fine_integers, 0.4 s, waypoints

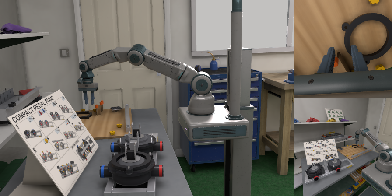R 704 -234 968, 0 0 -100, 95 -32 0, 31. Base. Camera 434 1627 1399, -5 -97 -22, -100 6 -4
70407,-23443,96795,25486,18336,-30,3131,0,0,0

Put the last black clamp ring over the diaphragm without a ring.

70922,-25043,95129,25324,18604,13,3131,5,1,1
